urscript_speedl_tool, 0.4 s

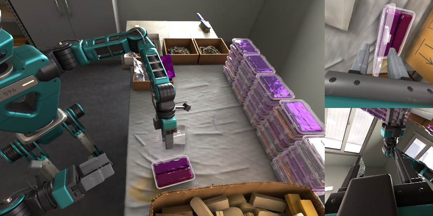R -134 463 176, 83 1 56, -44 62 65, 66. L 50 590 317, 11 91 -39, 24 -41 -88, 37. Camera 698, 4 77 64, 100 -5 0

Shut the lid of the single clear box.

speedl(in_tool([0.000, 0.000, 0.000, 0.00, 0.00, 0.00]), a=5) # right
rq_move(77) # right
speedl(in_tool([0.001, 0.083, 0.022, -0.08, -0.02, 0.01]), a=5) # left
rq_move(127) # left
